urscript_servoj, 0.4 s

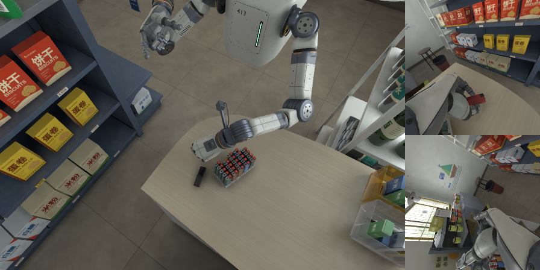R joints 41 29 5 142 52 -90 130, 429 -110 393, 46 88 10, 83 -39 -40, 72, tips 15 -12 123, 15 106 124, 6 43 74, -10 40 66, -21 39 60. L joints 43 26 -33 86 62 -74 5, 507 60 46, -19 -29 -94, -85 53 1, 9, tips 15 -30 125, 15 -64 126, 7 -44 67, -10 -41 60, -21 -41 55. Torso joints 568. Camera 801 283 833, -38 -28 -88, -55 83 -2
servoj([0.7211, 0.5061, 0.0804, 2.4730, 0.9105, -1.5669, 2.2720]) # right
rq_move(64) # right
set_thumb([0.015, -0.012, 0.123]) # right
set_index([0.015, 0.106, 0.124]) # right
set_middle([0.006, 0.043, 0.074]) # right
set_ring([-0.010, 0.040, 0.066]) # right
set_little([-0.021, 0.039, 0.060]) # right
servoj([0.7482, 0.4581, -0.5828, 1.5055, 1.0752, -1.2835, 0.0950]) # left
rq_move(231) # left
set_thumb([0.015, -0.030, 0.125]) # left
set_index([0.015, -0.064, 0.126]) # left
set_middle([0.007, -0.044, 0.067]) # left
set_ring([-0.010, -0.041, 0.060]) # left
set_little([-0.021, -0.041, 0.055]) # left
set_torso([0.568])

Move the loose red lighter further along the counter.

servoj([0.7218, 0.5061, 0.0791, 2.4732, 0.9091, -1.5677, 2.2731]) # right
rq_move(65) # right
set_index([0.016, 0.106, 0.124]) # right
servoj([0.6176, 0.5248, -0.5333, 1.5918, 1.3479, -1.3495, -0.1833]) # left
rq_move(255) # left
set_thumb([0.016, -0.039, 0.123]) # left
set_index([0.016, -0.056, 0.124]) # left
set_middle([0.007, -0.045, 0.065]) # left
set_ring([-0.010, -0.042, 0.058]) # left
set_little([-0.021, -0.041, 0.053]) # left
